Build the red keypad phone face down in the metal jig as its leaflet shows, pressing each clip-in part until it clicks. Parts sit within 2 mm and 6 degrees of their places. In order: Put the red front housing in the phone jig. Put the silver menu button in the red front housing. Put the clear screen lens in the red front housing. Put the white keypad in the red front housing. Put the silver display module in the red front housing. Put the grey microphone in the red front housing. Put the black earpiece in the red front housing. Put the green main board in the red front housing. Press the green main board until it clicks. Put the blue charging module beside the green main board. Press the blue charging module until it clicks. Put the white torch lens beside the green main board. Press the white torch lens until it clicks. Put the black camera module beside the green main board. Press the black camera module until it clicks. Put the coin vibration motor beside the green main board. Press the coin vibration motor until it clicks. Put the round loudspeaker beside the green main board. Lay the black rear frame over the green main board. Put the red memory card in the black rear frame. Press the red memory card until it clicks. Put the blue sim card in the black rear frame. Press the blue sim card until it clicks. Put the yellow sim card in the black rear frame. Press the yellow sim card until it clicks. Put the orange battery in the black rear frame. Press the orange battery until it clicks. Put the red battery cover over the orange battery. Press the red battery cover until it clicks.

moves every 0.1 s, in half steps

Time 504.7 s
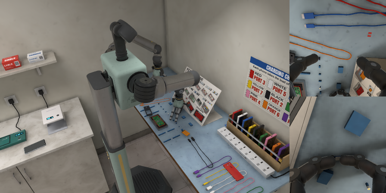C536 R539805598500600499446499416004t500489628i523602629m500510631r477603629e552689540 L504770657500600500590500543064t500541640i523399630m500460641r477397629e444662681

Rt500503500m500500501
Rt500503500
Rt500499500m500499499
Rt500500499i500497503m500496498r500498502
R498504495i500495504m500495498r500495504
R500502496i500494505r500494505
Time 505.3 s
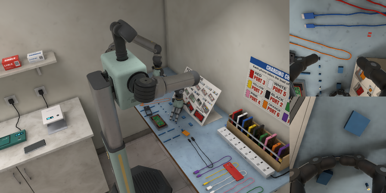C536 R539806597500600499446499416003t500489628i523599632m500510630r477600632e552689540 L505770657500600500590500543064t500541640i523399630m500460641r477397629e444662681

R500498496i500494505r500494505
R499492497i500494505r500494505
R499482497t500502500i500494505m500497499r500494504
R499472497i500493505r500497502
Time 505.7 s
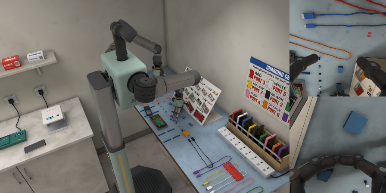C536 R539803597499600499446499416003t500488628i523593637m500509630r477593637e552688539 L505770657500600500590500543064t500541640i523399630m500460641r477397629e444662681

R499476497i500496502
R499488497i500499501m500497499r500497502
Rt500503499i500498501
R499498497i500497502
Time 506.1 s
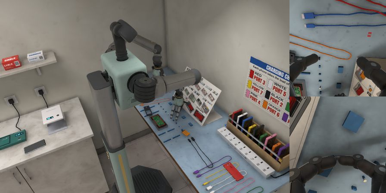C536 R539801597499600499446499416002t500489629i523590639m500509630r477590639e553686539 L505770657500600500590500543064t500541640i523399630m500460641r477397629e444662681

Ri500500499r500497501
Ri500499500m500496498r500498501
Ri500499501r500498501
R490490490500504500500
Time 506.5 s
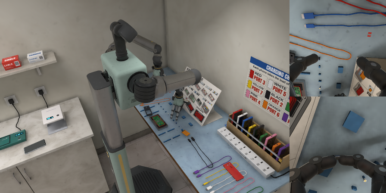C536 R539801597499600498445498416002t500489629i523588640m500509631r477588640e553686539 L505770657500600500590500543064t500541640i523399630m500460641r477397629e444662681

R477474476502510501500
R456466456502518501500t500503498i500500499
R432468432501528498500e524492463
R417476422501534498500e519498469
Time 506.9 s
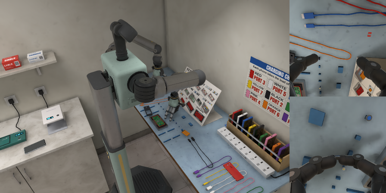C536 R528794586500600500432500427003t500489629i523587640m500509631r477587640e558684532 L505770657500600500590500543064t500541640i523399630m500460641r477397629e444662681

R411482416498536499500i500499500e511514474
R410492413498538499500e508524477
R413502417500536500500
R425514428500530500500
